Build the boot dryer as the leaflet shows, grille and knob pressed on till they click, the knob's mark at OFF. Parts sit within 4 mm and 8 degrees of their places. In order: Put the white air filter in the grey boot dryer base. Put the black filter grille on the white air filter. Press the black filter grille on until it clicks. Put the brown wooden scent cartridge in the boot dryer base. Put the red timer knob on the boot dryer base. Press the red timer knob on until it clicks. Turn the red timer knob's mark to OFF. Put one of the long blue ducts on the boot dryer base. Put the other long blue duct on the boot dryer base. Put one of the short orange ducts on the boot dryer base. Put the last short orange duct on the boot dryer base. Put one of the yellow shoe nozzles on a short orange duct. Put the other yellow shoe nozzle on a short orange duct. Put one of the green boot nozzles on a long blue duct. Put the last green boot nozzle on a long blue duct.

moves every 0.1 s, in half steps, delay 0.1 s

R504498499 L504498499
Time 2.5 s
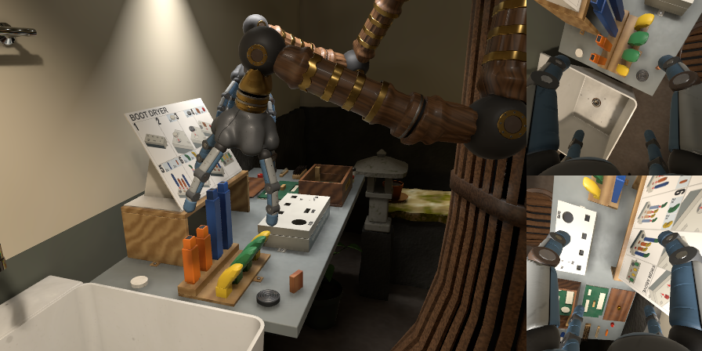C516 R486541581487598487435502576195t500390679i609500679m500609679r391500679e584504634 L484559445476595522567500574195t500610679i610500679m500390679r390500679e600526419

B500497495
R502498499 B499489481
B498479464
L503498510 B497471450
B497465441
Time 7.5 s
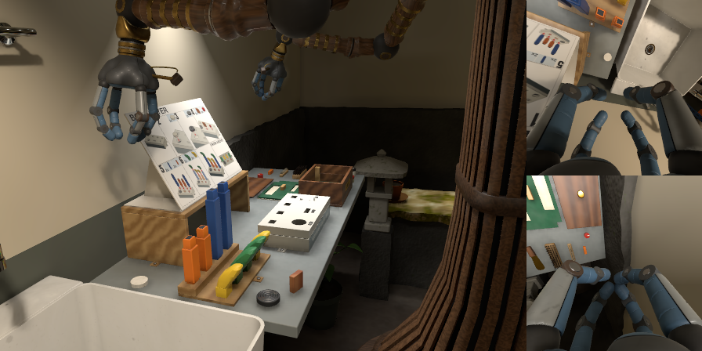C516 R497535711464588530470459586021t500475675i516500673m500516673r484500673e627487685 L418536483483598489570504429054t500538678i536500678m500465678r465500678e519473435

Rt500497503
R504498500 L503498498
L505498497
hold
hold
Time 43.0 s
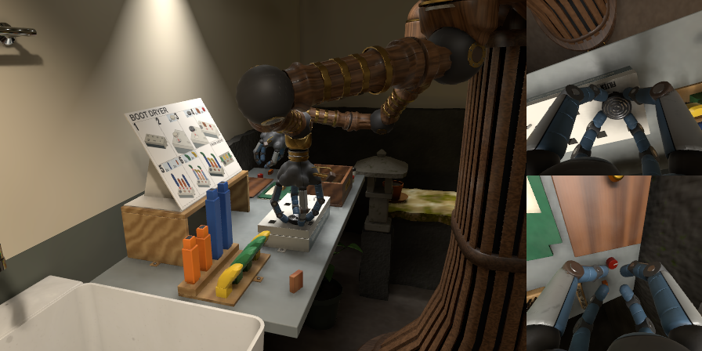C516 R497613712464588530470459586037t500471679i528500679m500529679r472500679e626565685 L524612536500600500512500401049t500535678i529500677m500467677r460500678e503511438

L501508497
L501514497
L501518497
L501524497
L501528497
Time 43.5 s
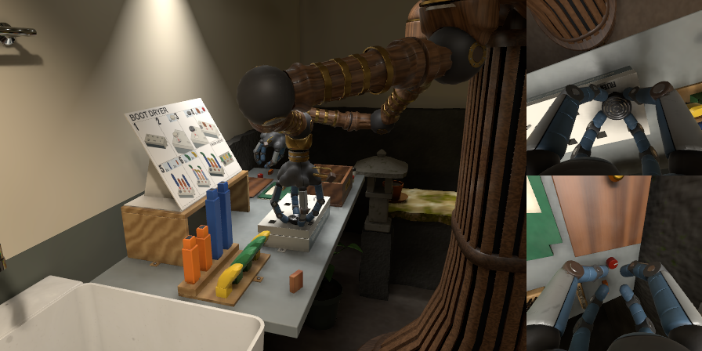C516 R498613712464588530470459586037t500471679i528500679m500529679r472500679e626565685 L524612536499600500512500401048t500535677i529501677m501467677r460500678e503512438

L501530497
hold
hold
hold
L501506497
L501510497
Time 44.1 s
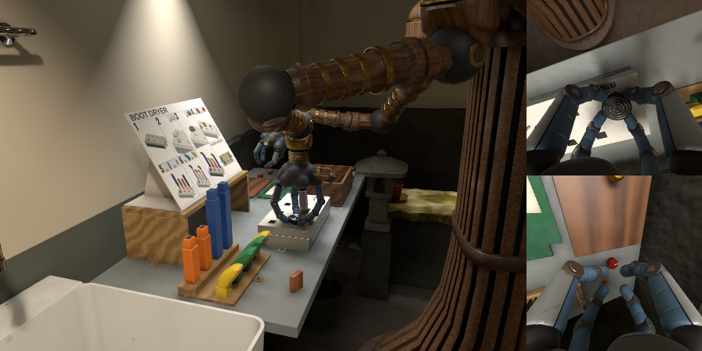C516 R498613712464588530470459586037t500471679i528500679m500529679r472500679e626565685 L524612536499600499512499401048t500536677i529501677m501468676r460500677e503512439

L502508496
L502500496
L508498497
L512496500
L510496501
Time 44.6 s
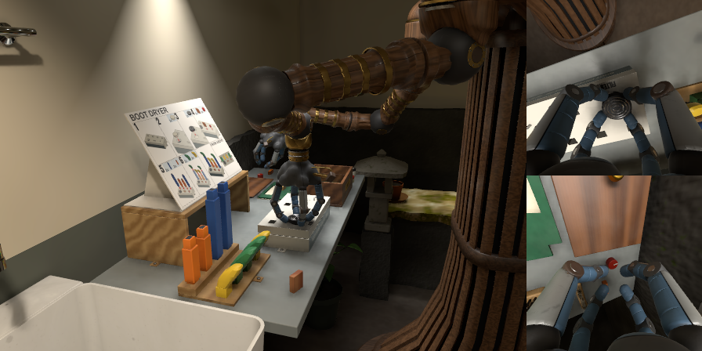C516 R497613712464588530470459586037t500471679i528500679m500529679r472500679e626565685 L524612536500600500512500401049t500536677i530501677m501468677r460500678e503512438

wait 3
Lm499518492r522500491
hold
hold
L501504497
L502506496
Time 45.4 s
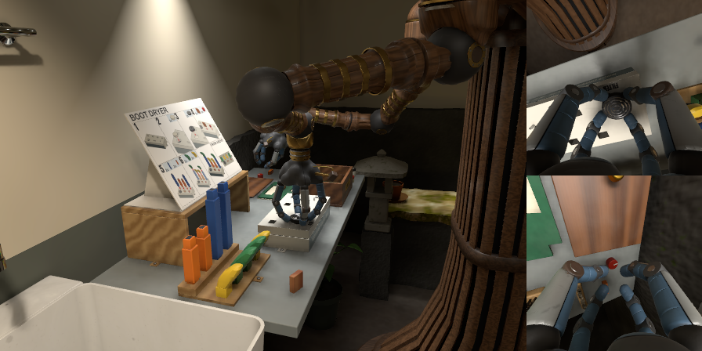C516 R497613712464588530470459586037t500471679i528500679m500529679r472500679e626565685 L525612536500600500512500401049t500536677i530501677m501468677r460500678e503512439

L503504498
Lt500490496i486499494m499514494r516500494
Lt500497499i495500498m500505498r506500498
Lt500501500i501500500m500499500r499500500
Lt500501500i501500500m500499500r499500500
L501502497t500502500i502500500m500498500r498500500
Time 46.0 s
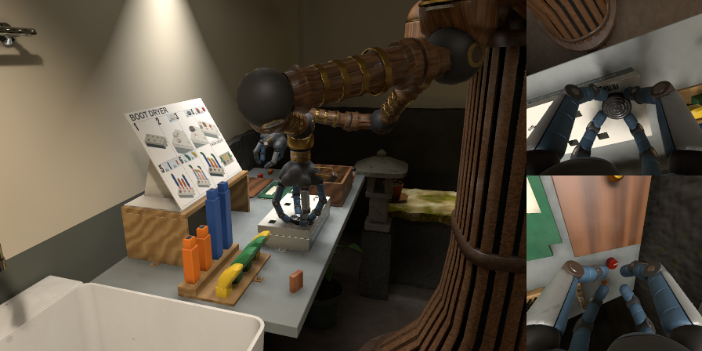C516 R497613712464588530470459586037t500471679i528500679m500529679r472500679e626565685 L525612536500600500512500401051t500537678i531501678m501466677r459500678e503513439

Lt500502500i502500500m500498500r498500500
Lt500507500i508500500m500492500r494500500
Lt500509501i515499501m499491501r492500501
Lt500510501i517499501m499492501r490500501
Lt500509501i515499501m499494501r491500501
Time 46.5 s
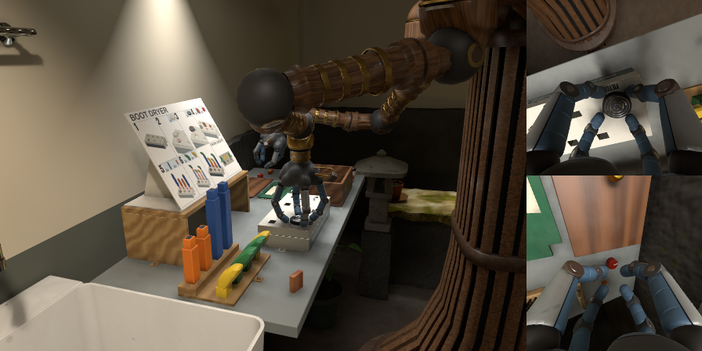C516 R497613712464588530470459586037t500471679i528500679m500529679r472500679e626565685 L525612536500600500512500401065t500544678i540500678m501459678r454500678e503513439

Lt500506501i511499501m499495501r493500501
Lt500503501i504500501m500498501r498500501
Lt500494499i491500499m500508499r508500499
Lt500487497i481500495m500517495r518500496
Lt500484495i476500492m500522492r523500493
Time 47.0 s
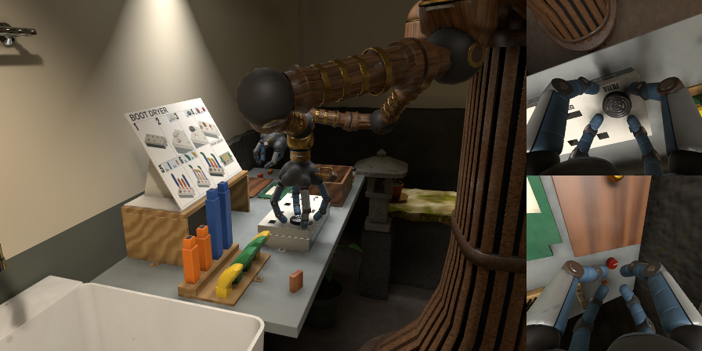C516 R497613712464588530470459586037t500471679i528500679m500529679r472500679e626565685 L525612536500600500512500401069t500547678i547500678m500458678r452500678e503513439

L501500497t500486495i480500493m500516493r519500493
L500490496t500508503i511500504m500486504r493500503
L498480494t500510504i517500507m499482505r491500504
Lt500511504i520501506m498480505r489500504
L501496497t500504502i508500503m499492502r495500502
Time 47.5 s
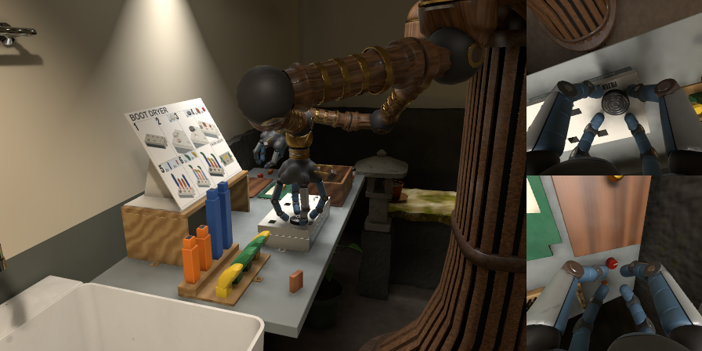C516 R497613712464588530470459586037t500471679i528500679m500529679r472500679e626565685 L525610536500600500512500401070t500545679i543500678m500456679r456500679e503511438

Lt500499500i501500500m500501500r500499500
L501496497i497500499r502500499
L499484498m500504499
L496476498t500495500i495500500m500505500r505500500
Lt500490500i490500500m500510500r510500500
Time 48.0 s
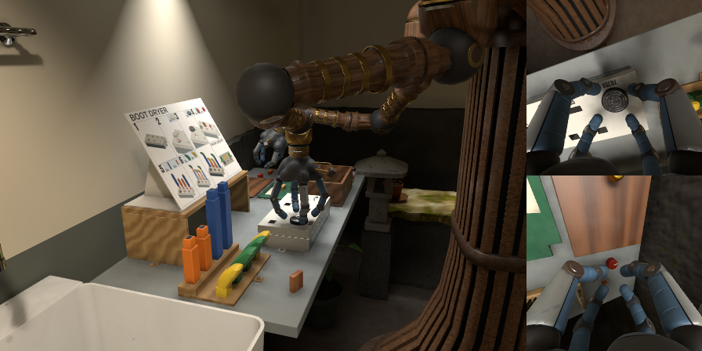C516 R497613712464588530470459586037t500471679i528500679m500529679r472500679e626565685 L524608536500600500512500401073t500546679i546500679m500454679r454500679e503510438

L501498497t500487500i488500500m500513500r512500500
L501504497t500487500i487500500m500513500r512500500
Lt500487500i487500500m500514500r512500500
L501502497t500492500i488500500m500513500r512500500
L502502499t500494499i494500499m500507499r506500499
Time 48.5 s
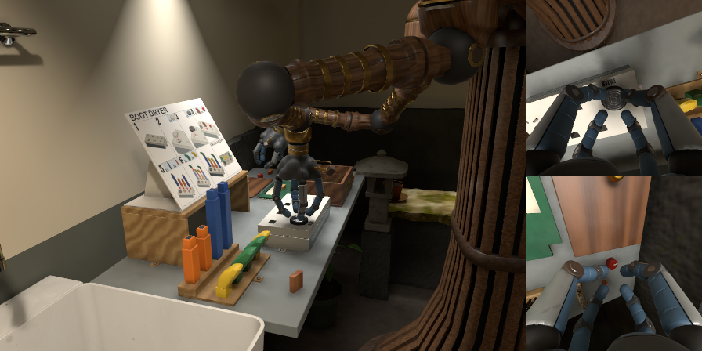C516 R497613712464588530470459586037t500471679i528500679m500529679r472500679e626565685 L524607536500600500512500401038t500527679i530500679m500470680r469500679e503510437

L502502499t500496499i494500499m500506499r506500499
L502502496t500496498i496500498m500505497r504500498
Lt500499500i500500501m500501500r500500501
Lt500499500i499500500m500502499r501500500
Lt500495498i491500496m500509496r509500496
Lt500500501i498500500m500500501r502500500
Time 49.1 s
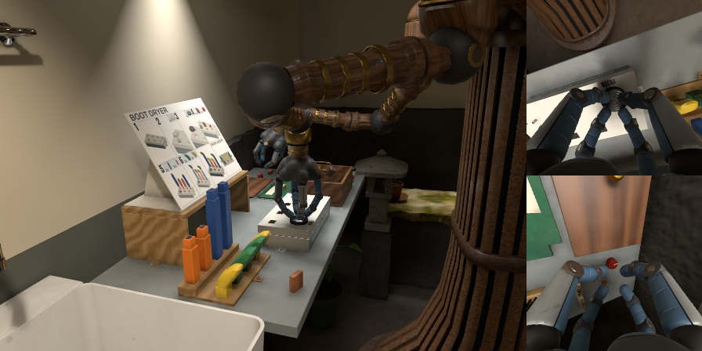C516 R497613712464588530470459586037t500471679i528500679m500529679r472500679e626565685 L524608536500600500512500401025t500522678i524500679m500478678r476500679e503510437

L502500499t500496498i493500497m500505497r506500497
L502506499t500503502i504500503m500495503r497500503
L502512499t500502501i503500502r497500502
L501514497i504500502
L501516497i503500501
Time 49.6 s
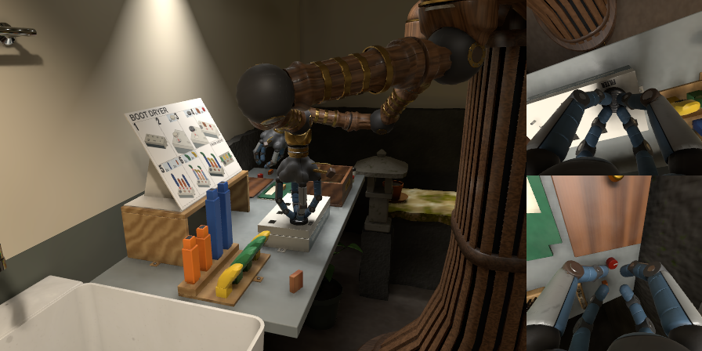C516 R497613712464588530470459586037t500471679i528500679m500529679r472500679e626565685 L524609536500600500512500401020t500520678i519500678m500480678r480500678e503511438

L501520497t500503501i504500501m500497501
L501522497i504500502m500496502r497500502
Lt500504502i504500502r496500502
L501520497i505500502m500495502
Lt500504503i505500503m500494503r495500503
Lt500505503i506500503
L501496497m500493503r494500503
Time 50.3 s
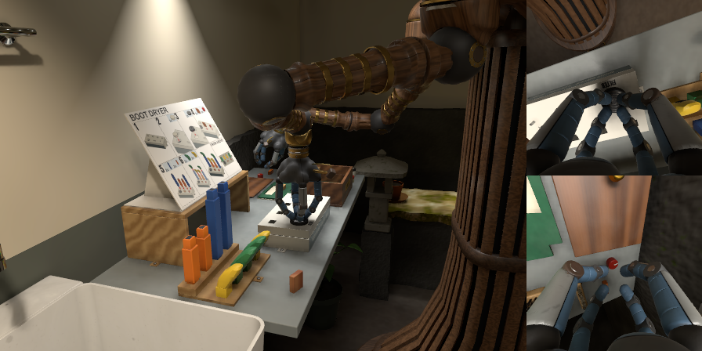C516 R498613712464588530470459586037t500471679i528500679m500529679r472500679e626565685 L524609536500600500512500401020t500520677i520500677m500480677r480500678e503511438

L501486497t500506503i507500503
L502476492502502499500t500506501i507500501m500493501r493500501
L502464470502510499500t500508499i508500499m500492499r492500499
L497462444500518500500t500511499i511500499m500490499r489500499
L494470421500526500500r491500499e533446426
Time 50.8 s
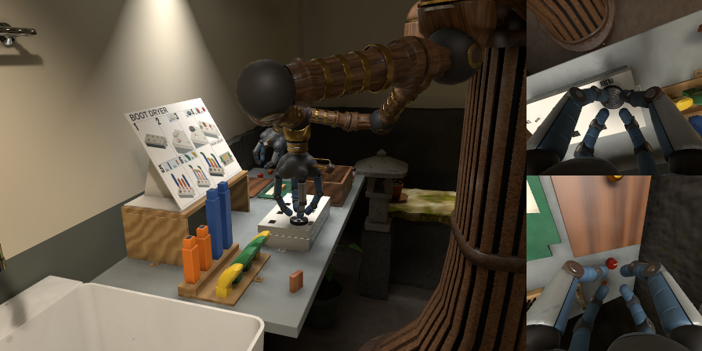C516 R497613712464588530470459586037t500471679i528500679m500529679r472500679e626565685 L524605533500600500509500400038t500528680i528500680m500471680r472500680e504508434

L491480406500534500500e546446413
Re496496500 L491488398500536500500i502500500e556450409
L491496398500534500500e562452415
R502498499 L490504399500534500500
L491508401499536498500
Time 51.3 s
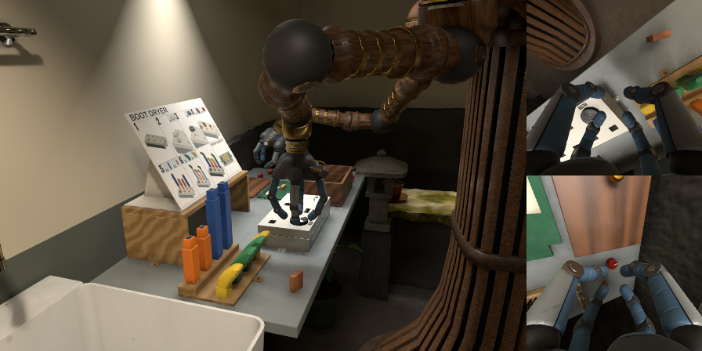C516 R497613711464588530470459586037t500471679i528500679m500529679r472500679e626565685 L521600508500600500479500402054t500537679i537500679m500464679r463500679e518493410

L491516401499534498500
L491522401500534500500
L492526403498534501500e561468451
L493528412498530501500e549472466
L494524432500524500500
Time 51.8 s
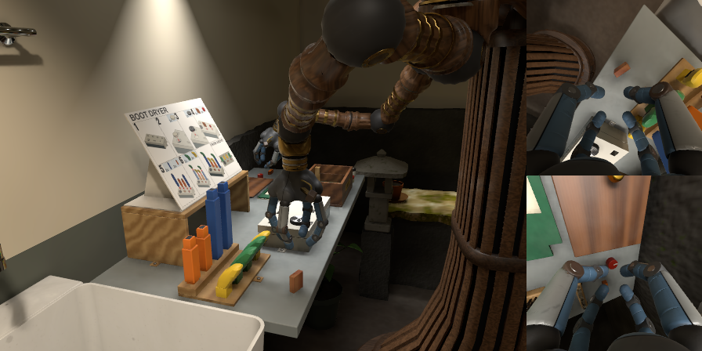C516 R497613711464588530470459586037t500471679i528500679m500529679r472500679e626564685 L518605481501600500447501415054t500537679i537500679m500464679r463500679e538484392

L497516454500516500500
L499506479498508501500
hold
hold
hold
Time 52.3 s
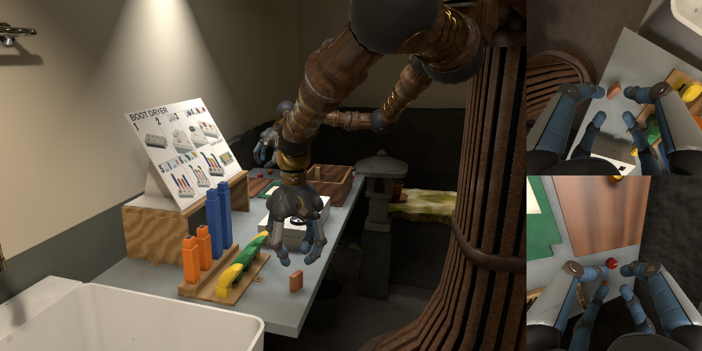C516 R497613711464588530470459586037t500471679i528500679m500529679r472500679e626564685 L517609470501600500437500423054t500537679i537500679m500464679r463500679e545481387

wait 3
L503500501
hold
L503500501
hold
hold
L503518501
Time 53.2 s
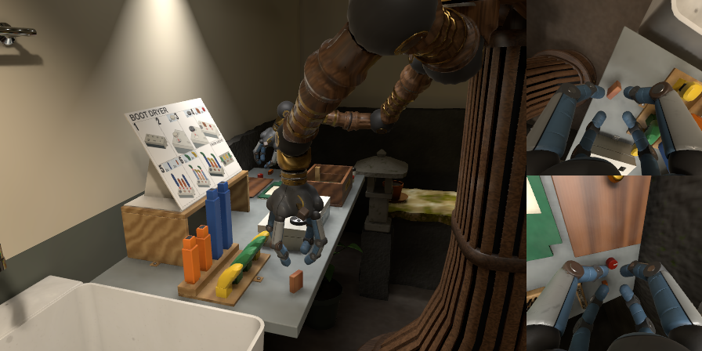C516 R497613711464588530470459586037t500471679i528500679m500529679r472500679e626564685 L517609471500600500437500423054t500537679i537500679m500464679r463500679e544482387

L504538500
L504544500
L503540501501500502500
L502530499
L503524498
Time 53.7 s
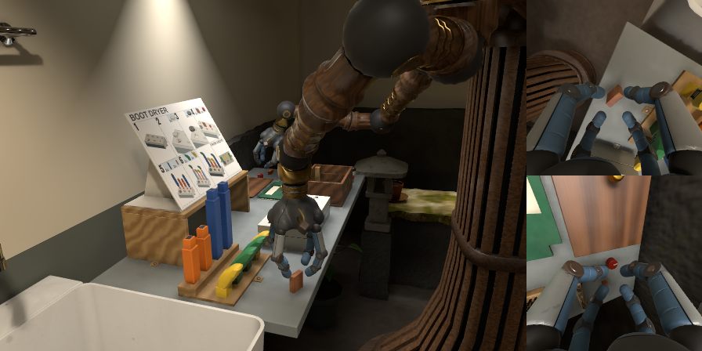C516 R497613711464588530470459586037t500471679i528500679m500529679r472500679e626564685 L517618471500600500437500423054t500537679i537500679m500464679r463500679e543490387

L502520499
L501518502
L503510501
L502502499
hold
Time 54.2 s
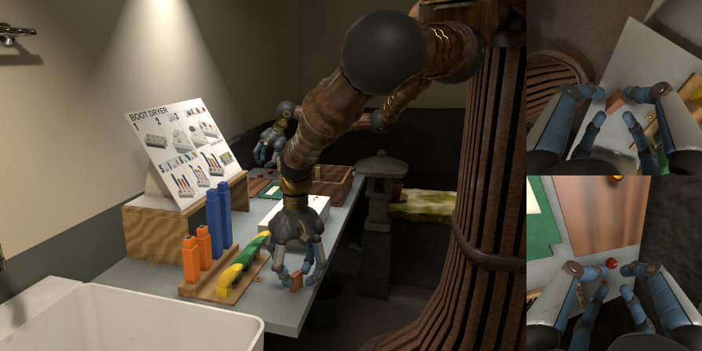C516 R497613711464588530470459586037t500471679i528500679m500529679r472500679e626565685 L518623471500600500437500423054t500537679i537500679m500464679r463500679e542495388

Lt500496500i497500500m500504500r503500500
Lt500494500i494500500m500506500r505500500
Lt500494500r505500500
Lt500494500i494500500m500506500r505500500
Lt500494500i494500500m500506500r505500500
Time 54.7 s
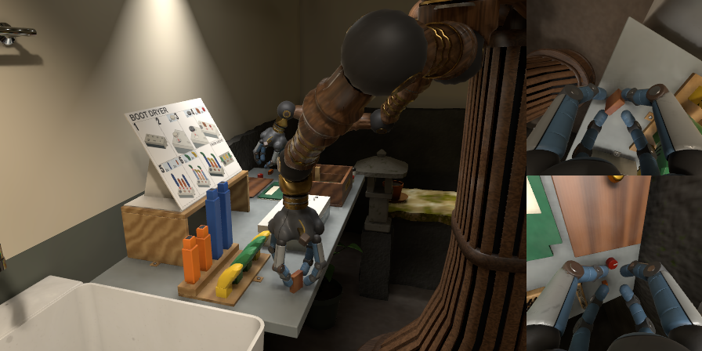C516 R497613711464588530470459586037t500471679i528500679m500529679r472500679e626565685 L517623471500600500437500423043t500531679i532500679m500469679r468500679e542495388

Lt500494500i494500500m500506500r505500500
Lt500498499i494500499m500502499r506500499
Li494500500m500501499r506500500
Li494500500r505500500
Li495500500r505500500
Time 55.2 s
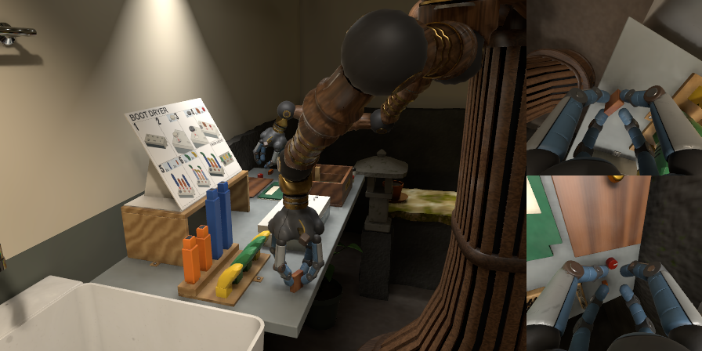C516 R497613711464588530470459586037t500471679i528500679m500529679r472500679e626565685 L517623471500600500437500423038t500528679i524500679m500471680r475500679e542495388

Li494500500r505500500
Lt500499500i494500500r505500500
Li494500500r505500500
Li494500499r506500500
Li493500499r506500499
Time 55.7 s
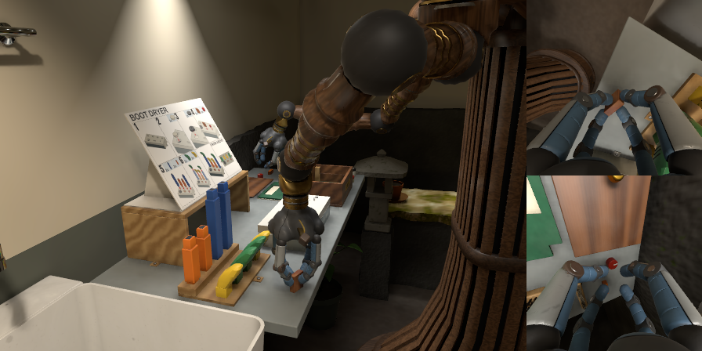C516 R497613711464588530470459586037t500471679i528500679m500529679r472500679e626565685 L517623471500600500437500423038t500528680i516500680m500471680r482500679e542495388

Li499500499r506500499
Lt500497499i496500498m500504498r503500498
Lt500493497i491500495m500509496r507500496
Lt500490496i486500492m500514494r511500493
Lt500492497i488500494m500511496r509500495
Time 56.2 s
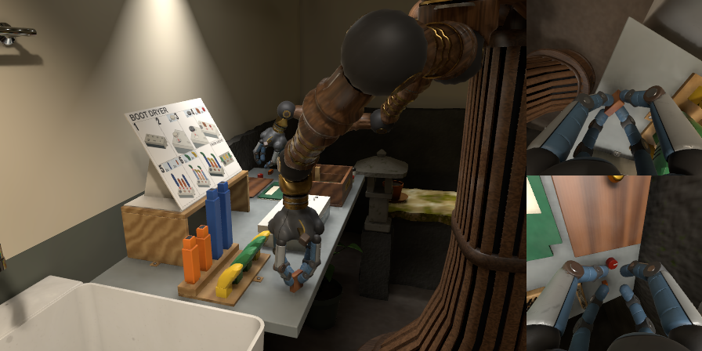C516 R497613711464588530470459586037t500471679i528500679m500529679r472500679e626565685 L517623471500600500437500423036t500527679i514500679m500472679r485500679e542495388

Li489500494r509500495
hold
Lt500493496
hold
hold
L508478505
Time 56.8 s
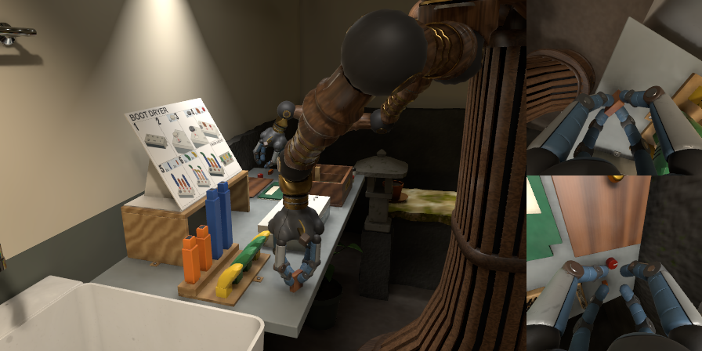C516 R497613711464588530470459586037t500471679i528500679m500529679r472500679e626565685 L517623471500600500437500423035t500527679i514500679m500472679r485500679e542495388

L511454514501498502500
L503444541504496502500
L493442571507494503500m501511495e464486528
L489442586507492503500t500492496i487500493m501513494r511500494e450490540
L489444590507492503500t500493497i489500494m501511495r509500495
